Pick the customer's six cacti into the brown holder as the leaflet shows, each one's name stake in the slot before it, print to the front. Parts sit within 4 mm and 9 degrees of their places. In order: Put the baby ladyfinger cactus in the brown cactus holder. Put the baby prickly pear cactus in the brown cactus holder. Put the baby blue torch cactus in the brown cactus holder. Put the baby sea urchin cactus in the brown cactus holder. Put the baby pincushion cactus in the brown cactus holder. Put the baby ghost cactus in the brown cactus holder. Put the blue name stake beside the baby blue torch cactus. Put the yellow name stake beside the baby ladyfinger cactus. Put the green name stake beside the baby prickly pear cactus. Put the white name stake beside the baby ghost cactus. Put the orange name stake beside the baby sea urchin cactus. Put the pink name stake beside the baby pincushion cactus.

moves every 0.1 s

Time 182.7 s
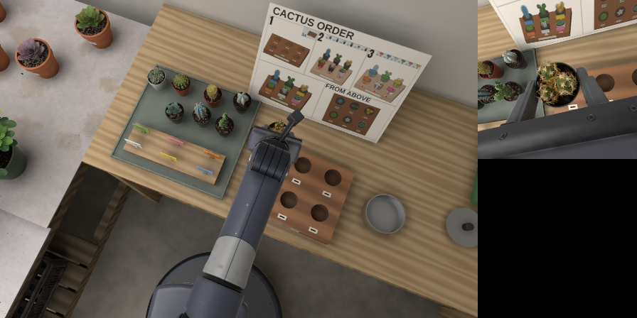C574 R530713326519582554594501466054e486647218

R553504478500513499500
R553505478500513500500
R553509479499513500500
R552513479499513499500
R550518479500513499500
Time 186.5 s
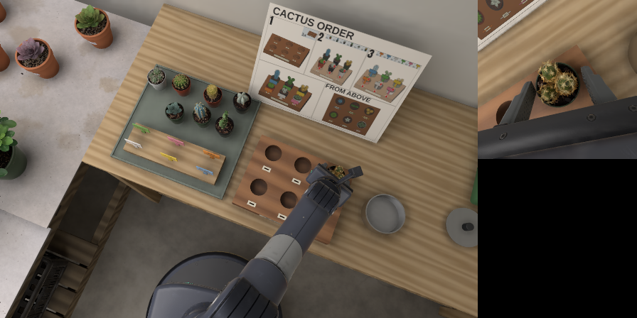C574 R571750308538582543575500434066e503654230

R496496496
R492490492
R483481487500498500500
R474475485500496500500
R465472488500493500500
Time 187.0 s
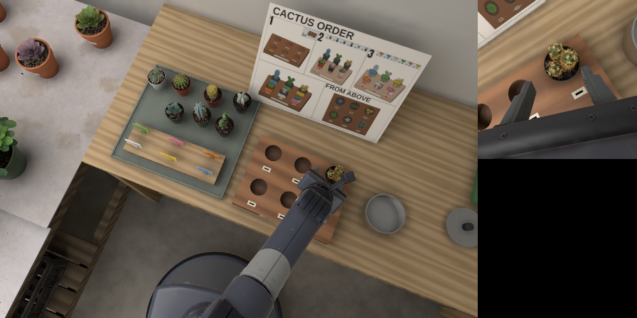C574 R563743304537582544577500436066e496650222

R459473494499490501500
R454476502499487501500
R453479510500484500500
R454484516500483500500
R455487519499482501500
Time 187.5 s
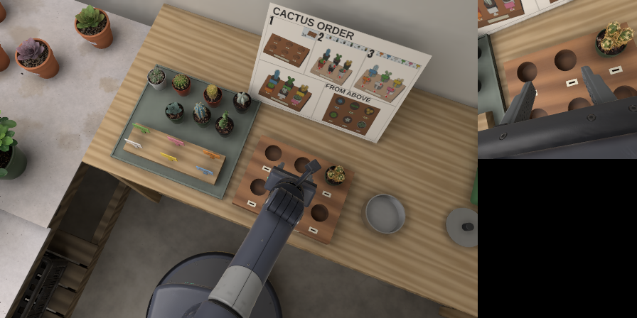C574 R537730307523582552591499460066e485646211

R457490522499482501500
R458493524500482501500
R459495526500482501500
R460496527500482500500
R460499528500482500500
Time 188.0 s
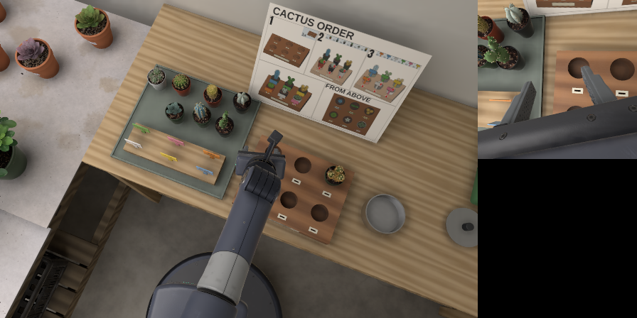C574 R517727319507583556599500488066e484647214

R459502529500482501500
R460508531499484501500
R463513532500485500500
R470520531500488500500
R478524527500492500500
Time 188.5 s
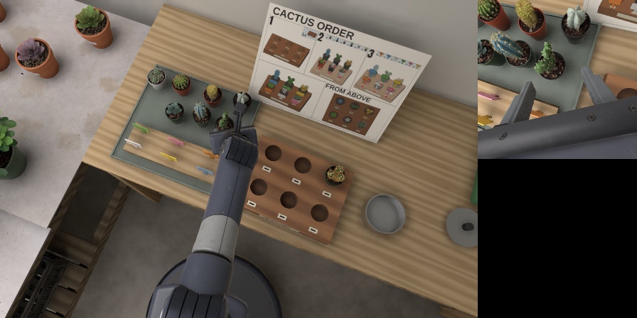C574 R497733336491583554599500517066e485650229

R488521519500495500500
R495514511
R499506504
R500501501501500501500
R500500499
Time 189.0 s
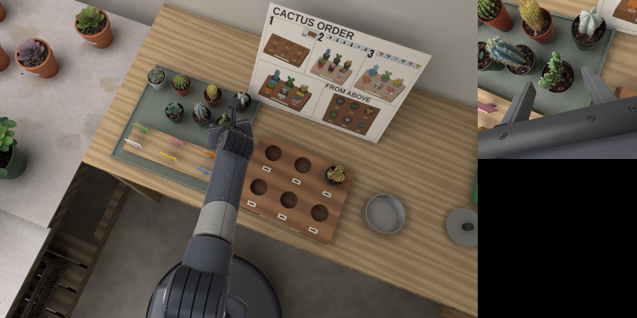C574 R494739343488583554598500521066e486653236

hold
hold
R499503502
R498509506
R497518508
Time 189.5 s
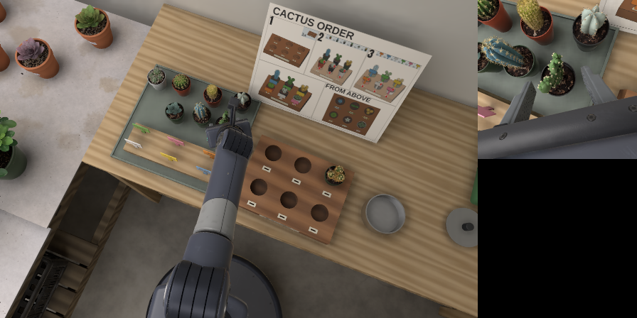C574 R493742344488583554598500521066e486654238

R497523509500500499500
R498521506
R499514502
R500506500
hold
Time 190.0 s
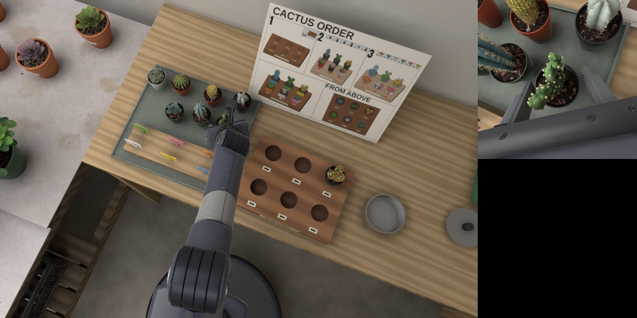C574 R492751347488583554598500521066e487657244

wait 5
R501500498
hold
hold
R500499500
R500499500500500500493
hold
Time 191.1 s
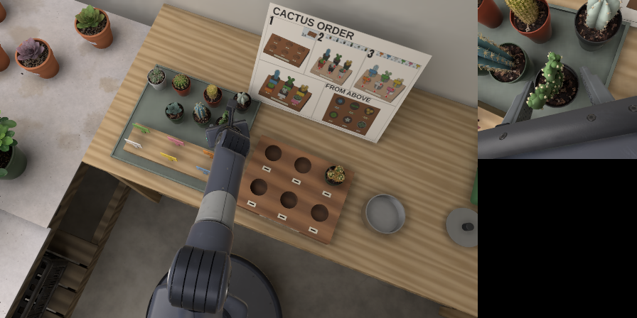C574 R492751347488583554598500521060e487657244

R500499499500500500493
R500499499500500500493
R501499499500500500493
hold
R500499499501500500493
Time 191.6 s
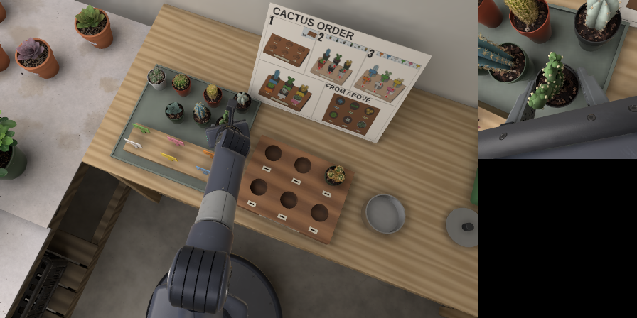C574 R492751347489583554598500521055e487657244

R500499499501500500504
hold
hold
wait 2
R500492499
R502483498500501500500
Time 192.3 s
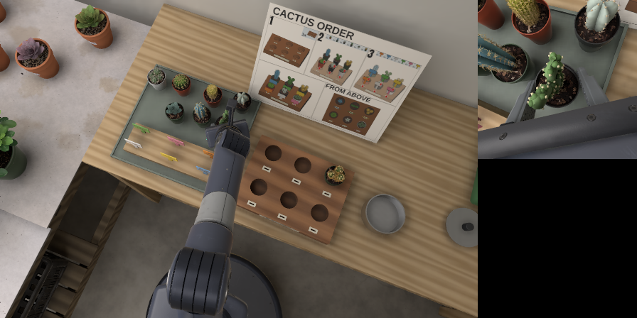C574 R492749346489583554598499521055e486656243

R512472494500504501500
R524465488500508501500
R536467482500513500500
R544475478500517500500
R549484476500519500500
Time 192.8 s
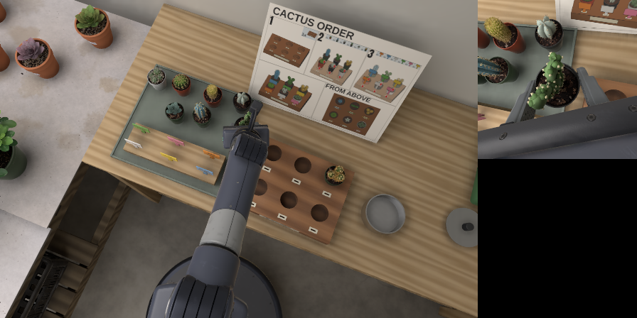C574 R507734339498583556600500503055e487651232

R550489475499519500500
R550492475499519500500
R550495475500519500500
R550499474500519500500
R549502475500519499500
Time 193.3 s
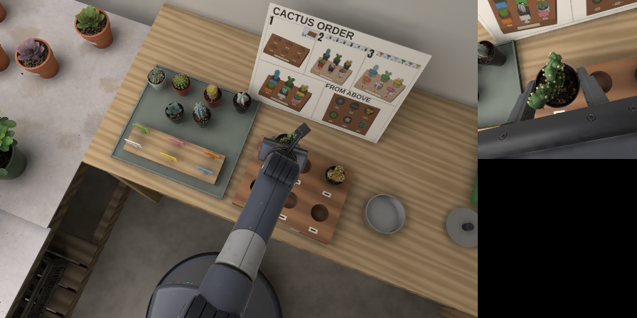C574 R536731324519583552593501464055e490649224

R546512477500518499500
R539521480500515500500
R524523488500509500500
R509518495
R501510499
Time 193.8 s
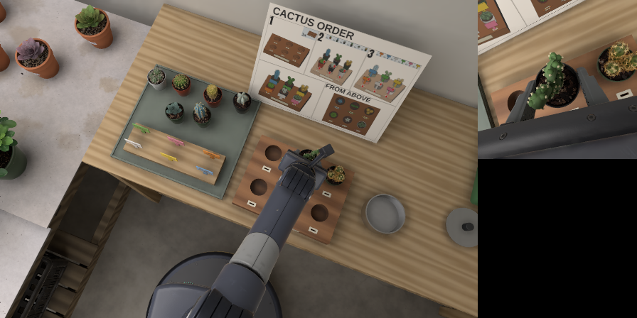C574 R550740317529583548586500448055e494650226

hold
R499500499
hold
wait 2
R501502500
R501505501
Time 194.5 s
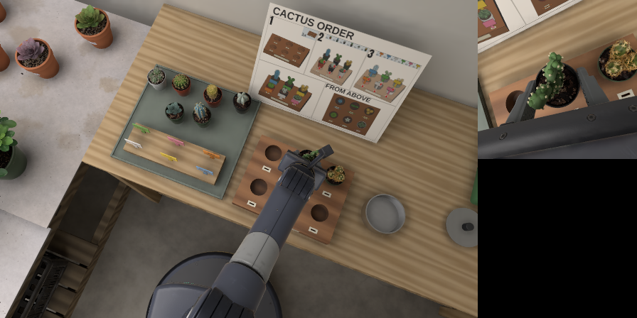C574 R550741317529583548586500448055e494650226

R501510501
R500515500
R500517499
R500515500
R500512499
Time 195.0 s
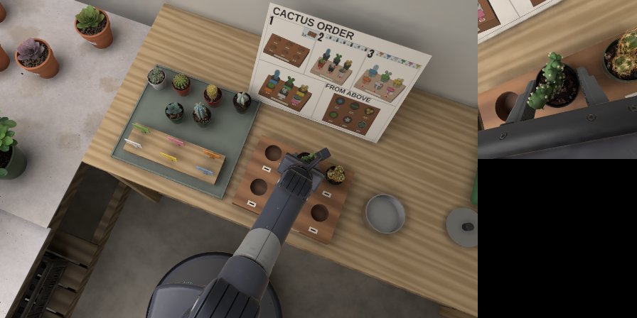C574 R550748318529583548586500448055e496652230

R500508499
hold
hold
R500500500500501500511
hold
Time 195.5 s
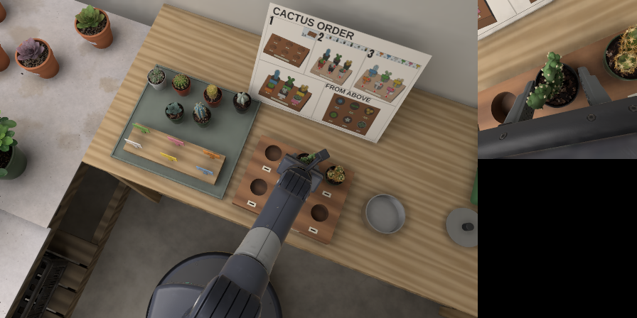C574 R550751318529583548585500448058e497652231

R500499499500500500500
R500499499
hold
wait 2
R497495495
R493489490
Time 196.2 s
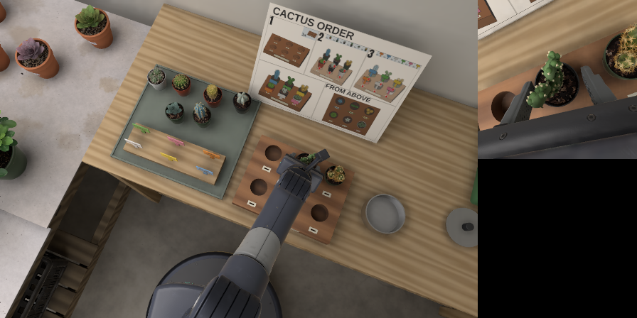C574 R550750317529583547585500448066e496652230

R484480483500499500500
R475474479500497500500
R466472483500495500500
R458476491500493500500
R453483502500491500500
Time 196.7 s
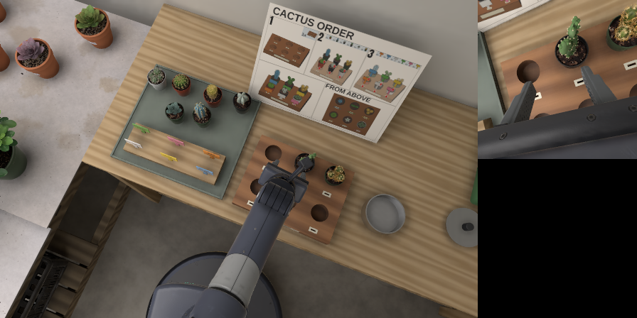C574 R537738310527583549588500453066e486647215

R450489512500489501500
R450495520499488501500
R452499525500488500500
R453502528500488500500
R453502529500488501500
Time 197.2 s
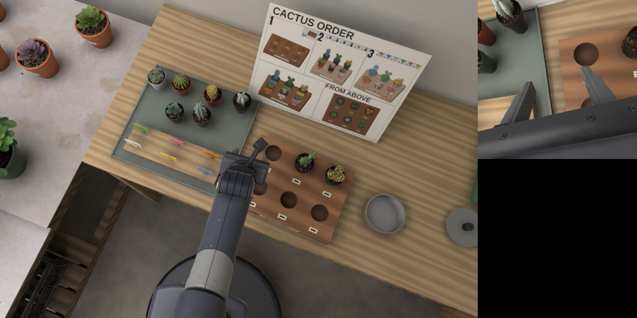C574 R508735320515583554596499473066e482647216

R453503530500488501500
R454503530501488500500
R456503531501488500500
R458504533500489501500
R465506535500491501500
